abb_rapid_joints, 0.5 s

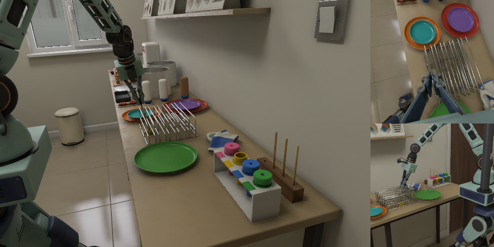R joints -32 27 15 109 -5 24 -42, 408 412 159, 19 31 -93, 98 -2 20, 5. Torso joints 359. Base. Camera 284 -669 466, 26 89 -37, 95 -30 -5
MoveAbsJ [-32.5,26.6,15.4,109.4,-5.1,23.9,-41.6], vmax, fine, tool0;
g_MoveTo 4.6;
Set_torso [359.3];
Set_base [0.0,0.0,0.0];

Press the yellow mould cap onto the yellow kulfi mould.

MoveAbsJ [-32.9,27.4,14.9,109.7,-5.6,22.5,-41.3], vmax, fine, tool0;
g_MoveTo 0.0;
Set_base [-0.1,-0.2,0.0];
